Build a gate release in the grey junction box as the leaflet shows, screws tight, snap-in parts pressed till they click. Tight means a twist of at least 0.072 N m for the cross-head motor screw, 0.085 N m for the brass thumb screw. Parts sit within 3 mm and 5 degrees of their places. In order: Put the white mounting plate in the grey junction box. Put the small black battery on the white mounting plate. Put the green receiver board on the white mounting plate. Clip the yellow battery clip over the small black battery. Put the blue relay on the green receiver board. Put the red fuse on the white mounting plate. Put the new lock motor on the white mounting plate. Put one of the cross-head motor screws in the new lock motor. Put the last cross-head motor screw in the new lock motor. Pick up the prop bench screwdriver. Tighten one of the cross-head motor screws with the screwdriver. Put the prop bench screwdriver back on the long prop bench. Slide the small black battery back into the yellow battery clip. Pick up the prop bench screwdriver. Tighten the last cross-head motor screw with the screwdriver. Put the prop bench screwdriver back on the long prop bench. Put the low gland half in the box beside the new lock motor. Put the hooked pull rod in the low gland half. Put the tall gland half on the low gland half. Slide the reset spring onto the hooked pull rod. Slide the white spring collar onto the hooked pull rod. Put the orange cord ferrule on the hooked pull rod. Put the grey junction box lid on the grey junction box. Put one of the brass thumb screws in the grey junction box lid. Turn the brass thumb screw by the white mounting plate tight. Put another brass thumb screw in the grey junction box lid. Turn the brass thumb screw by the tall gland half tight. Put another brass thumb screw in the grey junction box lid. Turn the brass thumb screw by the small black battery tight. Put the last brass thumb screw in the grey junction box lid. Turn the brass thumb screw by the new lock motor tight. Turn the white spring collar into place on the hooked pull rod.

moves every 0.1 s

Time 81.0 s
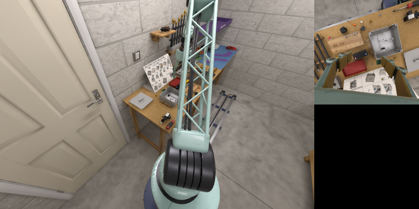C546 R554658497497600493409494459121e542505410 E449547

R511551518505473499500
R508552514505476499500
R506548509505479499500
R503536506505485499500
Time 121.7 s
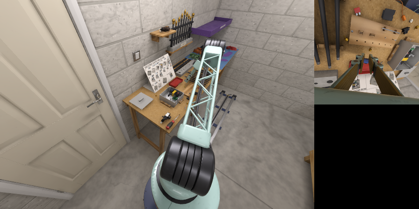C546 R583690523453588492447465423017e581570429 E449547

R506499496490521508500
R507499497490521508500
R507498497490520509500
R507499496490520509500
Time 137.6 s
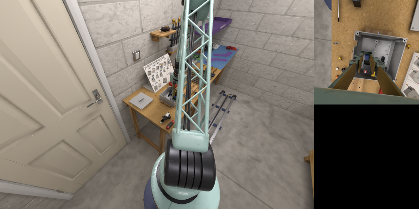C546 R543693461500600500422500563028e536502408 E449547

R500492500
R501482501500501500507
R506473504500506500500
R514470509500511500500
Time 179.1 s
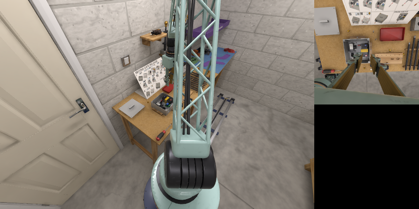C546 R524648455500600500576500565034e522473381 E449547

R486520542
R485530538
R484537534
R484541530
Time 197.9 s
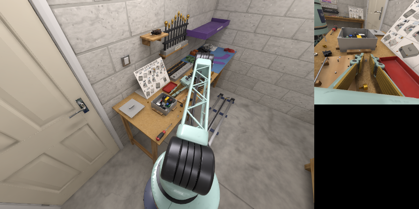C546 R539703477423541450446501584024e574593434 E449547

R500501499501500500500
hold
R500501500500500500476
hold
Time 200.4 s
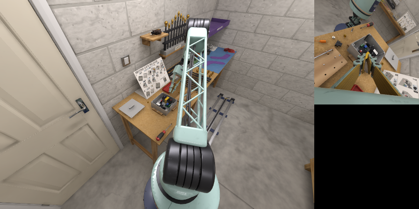C546 R531679462459565436413450505007e551546430 E449547

R490492484515480503500
R490493484515481503500
R490494483515481504500
R491496483515481504500
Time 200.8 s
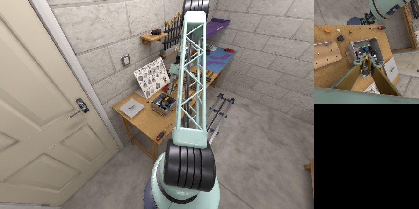C546 R527676455471577443421447469007e541528424 E449547

R490497484514481504500
R490498484514481504500
R490500484515481504500
R491501484515482504500
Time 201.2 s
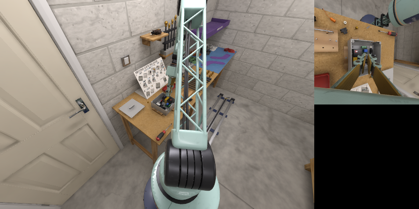C546 R523676448480586454438453437007e534512416 E449547

R491502485515482505500
R492503486515482505500
R493504486515482505500
R492505487515482505500
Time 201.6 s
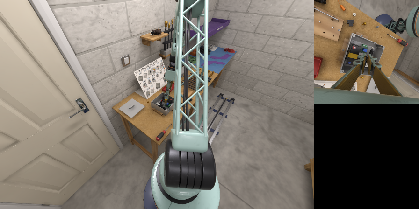C546 R519678441484594469463466414007e529499407 E449547

R493507488515482504500
R494507490514482505500
R494508491514483505500
R495509493513484505500
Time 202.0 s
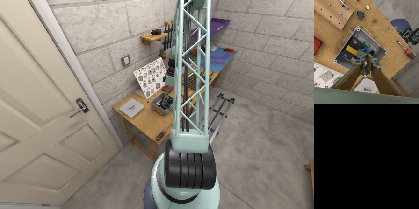C546 R516682437483598486490484402007e527492401 E449547

R497510494512486504500
R499509497510488504500
R498509497509489504500
R499512498506492503500
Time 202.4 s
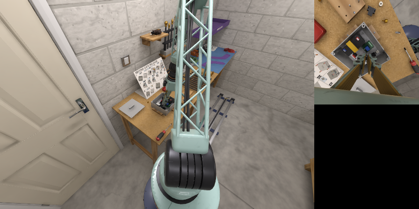C546 R515686435480598496507497400007e529491400 E449547

R500516499503496501500
R500513500
R500506500
hold
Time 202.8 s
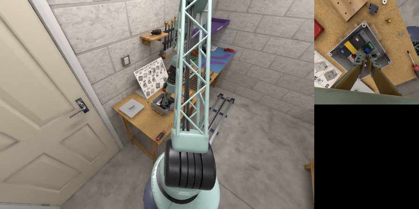C546 R515691435479598498511500401007e530495403 E449547

hold
hold
R500502500
R500504501
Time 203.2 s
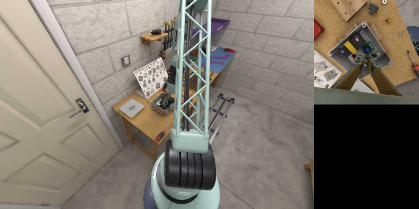C546 R515691435479598498511500401007e530495403 E449547

R500505501
R500504500
R500503500
hold
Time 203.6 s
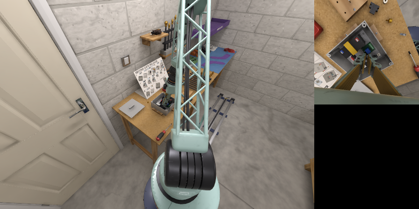C546 R515693435479598498511500401007e530497404 E449547

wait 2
R500501500
R500503500
hold
R500501500
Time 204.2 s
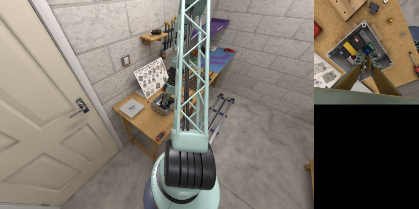C546 R515694435479598498511500401007e530497405 E449547

hold
hold
hold
R500500500500500500513
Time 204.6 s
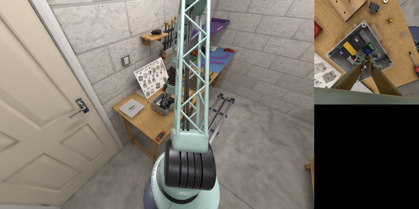C546 R515694435479598498511500401007e530497405 E449547

hold
hold
hold
R500498500
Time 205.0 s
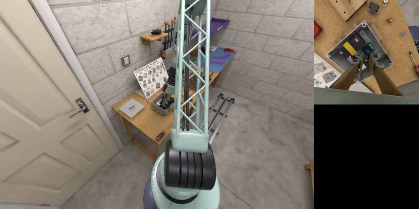C546 R515694435479598498511500401020e530497405 E449547

R500491500
R500482499
R498471498
R495463496500500499531
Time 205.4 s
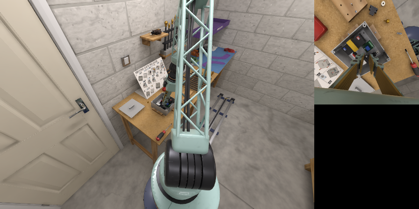C546 R515686435479598498511501401020e530491399 E449547

R490456491500500498500
R485453486499499497500
R479455481499499497500
R474460478499499497500
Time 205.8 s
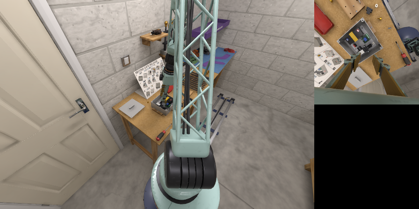C546 R507664428484599500511501401051e522475382 E449547

R469465474499499497500
R466469471499499497500
R463475468499499497500
R461480466498499498500
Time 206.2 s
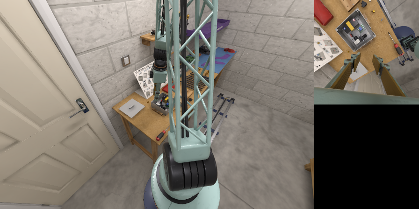C546 R492651415489599501512502401051e511463365 E449547

R460485465498499498500
R460489465499499498500
R459493464499499498500
R459497465498499498500
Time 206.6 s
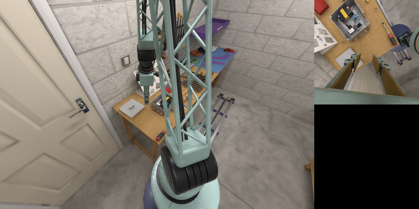C546 R477647402494600501513502401051e498457351 E449547

R461502466498499498500
R464506469499499497500
R473509476499499498500
R483510485498500499500
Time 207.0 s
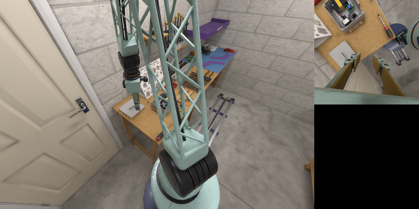C546 R462649389500600502514501401051e486457346 E449547

R493506493498500500500
hold
hold
hold
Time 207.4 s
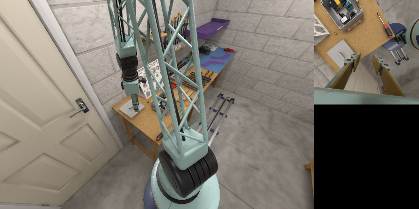C546 R461650387500600500514500401051e483457346 E449547

hold
hold
B500499501
B500495504
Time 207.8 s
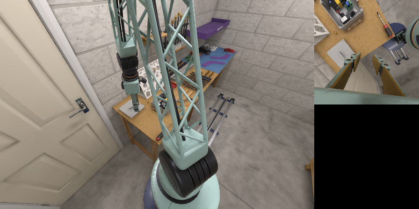C546 R461650387500600500514500401051e484457346 E449547

B500488508
B500481512
B500475516
B499469521
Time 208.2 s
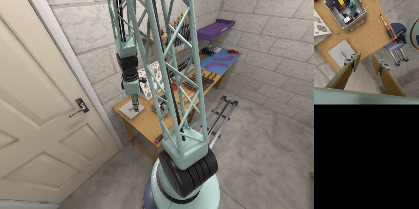C546 R461650387500600500514500401051e483457346 E449547

B498463525
B498458528
B497453530
B495448534
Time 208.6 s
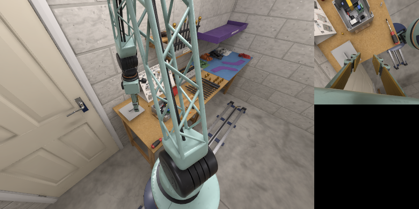C546 R461650387501600500514500401051e482457345 E449547

B493443537
B491439539
B489436541
B486434542
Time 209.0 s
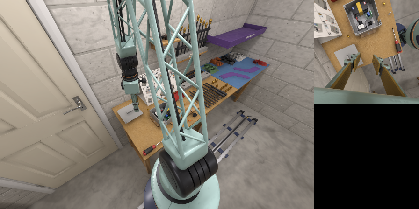C546 R460650387501600500514500401051e483458346 E449547

B483432544
B481431545
B479431545
B476432546
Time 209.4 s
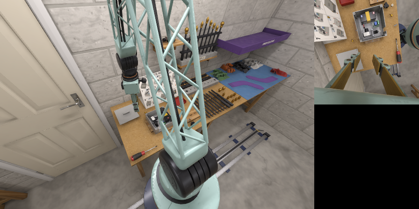C546 R461650387501600500514500401051e481458345 E449547

B474434545
B473436544
B471439543
B470442542
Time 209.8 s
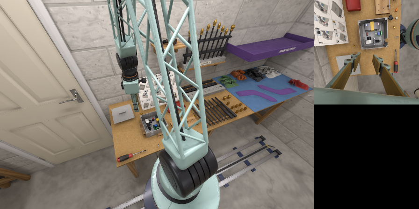C546 R460650387501600500514500401051e481458346 E449547

B470445540
B470450537
B470455534
B472460532
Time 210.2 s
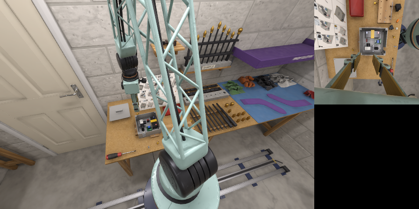C546 R461650387500600500514500401051e482458346 E449547

B475464529
B477469525
B480475521
B483480518
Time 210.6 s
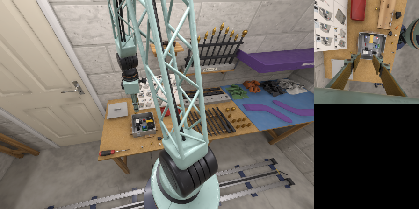C546 R460650387500600500514500401051e482458346 E449547

B487485514
B491489509
B495494505
hold
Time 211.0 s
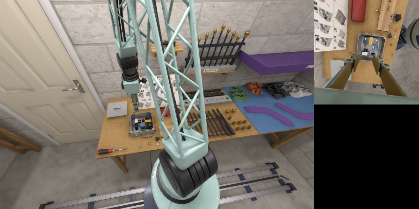C546 R460650387500600500514500401051e483458346 E449547

hold
hold
hold
R497498497501500495500
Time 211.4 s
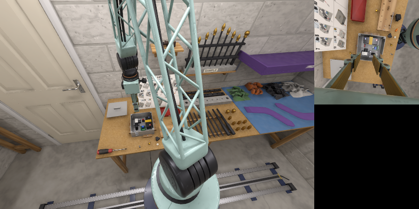C546 R460650387501600500514500401051e483458346 E449547

R494495493501500490500
R488494489502500486500
R485495486502500485500
R482496484502500484500
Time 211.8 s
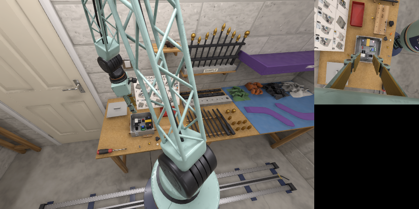C546 R456648383517598502514500401051e473458341 E449547

R481496483503499484500
R478497481503499484500
R476499477502500485500
R473501475501500485500
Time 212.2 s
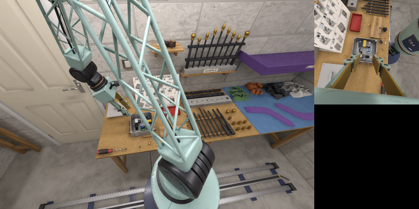C546 R446647373542590507514501401051e454463335 E449547

R472503472501500484500
R468504469501500483500
R466507467501500482500
R465510466501501482500
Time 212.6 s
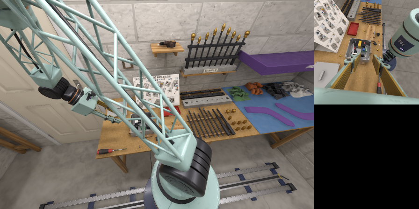C546 R431648360563577510515501401051e429476328 E449547

R464514465502501482500
R464516466502501483500
R467519468501500483500
R469521470501500484500
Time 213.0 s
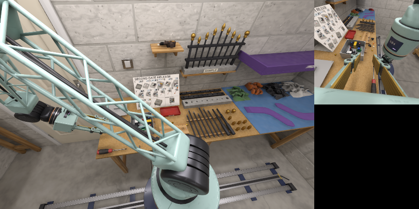C546 R416655346581558513515501401051e402498320 E449547

R472523472501501484500
R475524474501501485500
R477528477501501486500
R480529479501501486500
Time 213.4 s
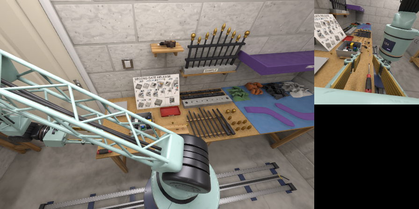C546 R405665335591538514515501401051e381524312 E449547

R482531481501501486500
R484533484501501486500
R487536487501500486500
R490537489501500487500
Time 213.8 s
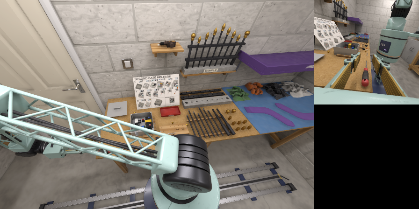C546 R398678329597521515515500401051e368554307 E449547

R493538491501500489500
R496537495501500491500
R499530497
R501520499
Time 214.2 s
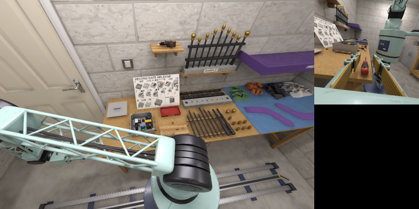C546 R396693326599507515515500401051e362579306 E449547

R501509500
hold
hold
R501507500
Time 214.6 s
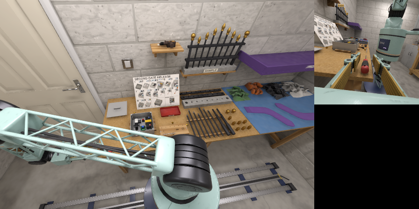C546 R396695326599508515515500401051e361581306 E449547

R502514500500501500500
R502517501
R501516501
R500515500
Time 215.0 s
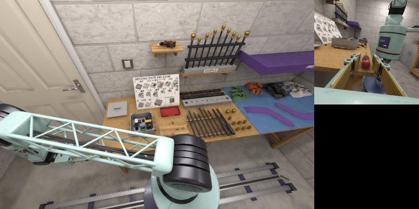C546 R397701327599507514514500401051e361587307 E449547

R500513500
R501507500
hold
R500500500
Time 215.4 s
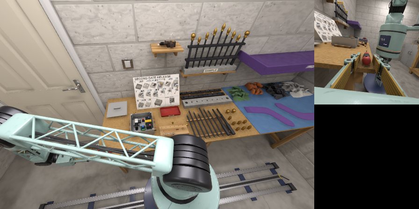C546 R397704327599507514514500401051e361591307 E449547

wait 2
R500500500500500500460
R500500500500500500460
R500500500500500500460
R500500500500500500460
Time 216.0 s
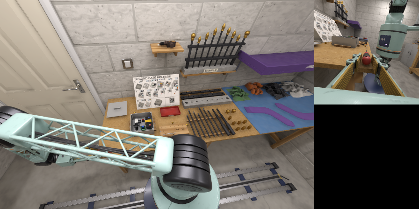C546 R397705327599507514514500401034e361590307 E449547

R500500500500500500466
hold
hold
hold
R500491500
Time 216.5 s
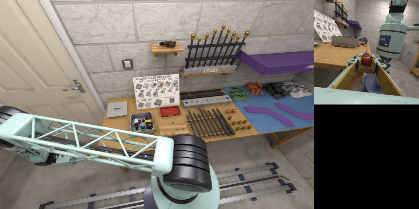C546 R397705327599507514514500401032e361590307 E449547

R500481500499500500500
R500471500495500502500
R500464501490501504500
R502459501485502506500
